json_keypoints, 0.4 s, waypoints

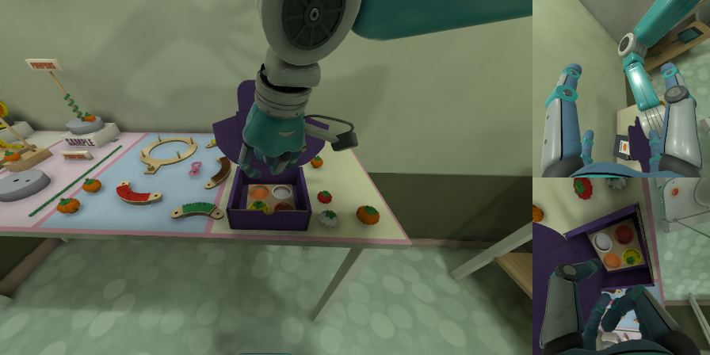R 405 -1 907, 25 12 -96, -42 91 0, 47, tips 0 -43 123, -17 0 79, 0 18 123, -32 0 123. L 342 -7 1260, 26 -89 -38, -96 -28 1, 126, tips 0 73 123, 73 0 123, 0 -73 123, -73 0 123. Base. Head 0 40. Camera 161 0 1095, 76 0 -64, 0 -100 0
{"right": {"points": [375.2, -15.0, 1022.1, 419.5, -31.2, 906.7, 391.5, 29.8, 906.9], "thumb": [0.0, -42.9, 123.4], "index": [-17.2, 0.0, 79.0], "middle": [0.0, 17.6, 123.4], "ring": [-31.6, 0.0, 123.2]}, "left": {"points": [311.2, 99.2, 1305.5, 272.2, -28.3, 1261.1, 412.3, 13.3, 1259.1], "thumb": [0.0, 72.7, 123.1], "index": [72.8, 0.0, 123.1], "middle": [0.0, -72.8, 123.1], "ring": [-72.8, 0.0, 123.1]}, "base": [0.0, 0.0, 0.000], "head": [0.001, 0.700]}

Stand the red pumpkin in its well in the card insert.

{"right": {"points": [398.9, -148.6, 995.4, 445.5, -153.1, 880.1, 404.5, -101.1, 880.5], "thumb": [0.0, -43.3, 123.5], "index": [-17.0, 0.0, 79.0], "middle": [0.0, 17.1, 123.2], "ring": [-31.5, 0.0, 123.3]}, "base": [-0.2, 0.0, -0.001], "head": [0.001, 0.698]}
